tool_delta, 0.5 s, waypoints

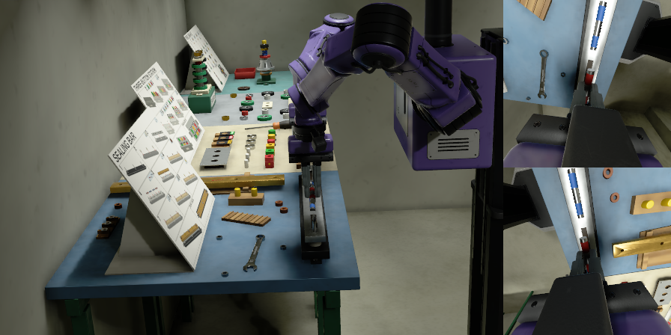R 116 535 1748, -1 100 0, -100 -1 5, 11. L 99 534 1436, 0 100 0, 100 0 -4, 11. Base. Camera 655, -2 31 95, 100 6 0

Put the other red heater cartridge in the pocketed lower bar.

R500500523500500500497 L499501524500500500497 B500500500
